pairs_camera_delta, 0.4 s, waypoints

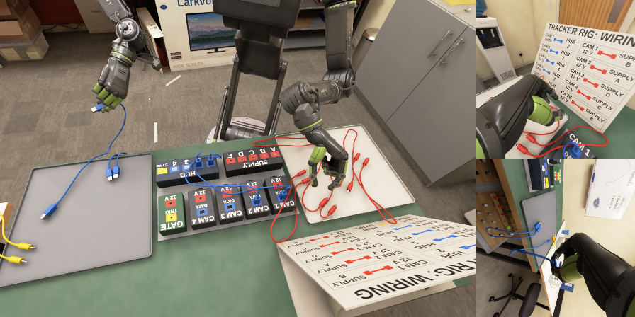R -404 -159 672, -74 58 34, 38 78 -50, 2, tips 7 35 123, 17 59 125, 7 45 62, -10 43 56, -22 42 51. L 213 63 557, -14 95 27, -96 -19 21, 12, tips 15 -27 124, 15 -66 125, 6 -43 74, -10 -41 66, -21 -39 59. Base. Camera 625, 5 -56 -82

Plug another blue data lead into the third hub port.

R: position x=-1 y=+0 z=+0 rotation rx=+0.4 ry=+0.6 rz=-0.4 grip=-1 thumb thumb_x=+5 thumb_y=+14 thumb_z=-4 index index_x=+1 index_y=-15 index_z=-6 middle middle_x=+0 middle_y=+0 middle_z=+1 ring ring_x=+0 ring_y=-1 ring_z=+0 little little_x=+1 little_y=-1 little_z=+0 | L: position x=-1 y=+0 z=+0 rotation rx=+0.0 ry=+0.1 rz=-0.1 grip=+1 thumb thumb_x=+0 thumb_y=+0 thumb_z=+0 index index_x=+0 index_y=+0 index_z=+0 middle middle_x=+0 middle_y=+0 middle_z=+0 ring ring_x=+0 ring_y=+0 ring_z=-1 little little_x=+0 little_y=+0 little_z=-1 | base forward=-6 left=+19 turn_left=-1.5
